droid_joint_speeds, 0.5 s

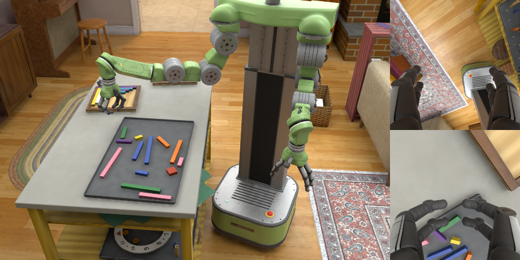R joints 53 25 62 23 128 139 -91, 412 -634 885, 3 -2 -100, -96 26 -3, 24, tips 18 -20 131, 18 20 131, -18 20 130, -18 -20 131. L joints 8 -25 91 46 58 -146 129, 473 256 833, 0 1 -100, -19 -98 -1, 126, tips 18 74 147, 18 -74 147, -18 -74 147, -18 74 147. Torso joints 607. Base. Camera 1644 415 1848, -74 -36 -57, -43 90 -2

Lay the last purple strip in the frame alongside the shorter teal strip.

[-0.51, 0.07, 0.01, -0.13, -0.01, -0.03, -0.35, 0.81, 0.000, 0.000, 0.000, 0.000, 0.000, 0.000, 0.000, 0.000, 0.000, 0.000, 0.000, 0.000, 0.00, 0.00, 0.00, 0.00, 0.00, 0.00, 0.00, 0.00, 0.000, 0.000, 0.000, 0.000, 0.000, 0.000, 0.000, 0.000, 0.000, 0.000, 0.000, 0.000, 0.000, 0.000, 0.000, 0.000]
